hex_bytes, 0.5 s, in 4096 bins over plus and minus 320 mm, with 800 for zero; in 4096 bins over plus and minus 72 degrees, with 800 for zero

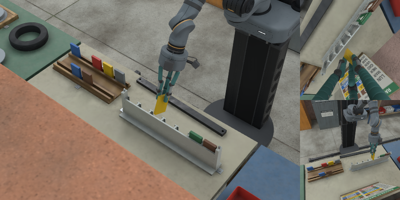R 28 1216 1169, -23 94 -26, 67 -4 -74, 19. Base. Camera 2254, -1 73 69, 100 2 0

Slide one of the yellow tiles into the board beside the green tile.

83D91D8028268A4B3EE51800802800
